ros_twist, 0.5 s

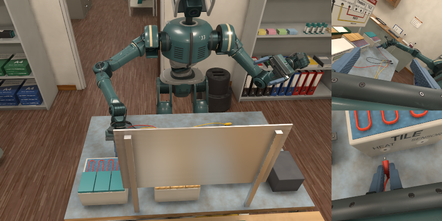R 616 -389 47, 55 -2 -84, -1 -100 1, 12. L 464 271 366, 29 -95 -9, -88 -30 37, 110. Base. Camera 1347 -248 913, -76 7 -64, 9 100 1

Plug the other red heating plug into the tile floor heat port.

right_twist: {linear: {x: 0.022, y: -0.010, z: 0.000}, angular: {x: 0.00, y: 0.00, z: 0.00}}
right_gripper: {position: 0.000}
left_twist: {linear: {x: 0.000, y: 0.000, z: 0.000}, angular: {x: 0.00, y: 0.00, z: 0.00}}
left_gripper: {position: 0.110}
cmd_vel: {linear: {x: 0.000, y: 0.000}, angular: {z: 0.000}}
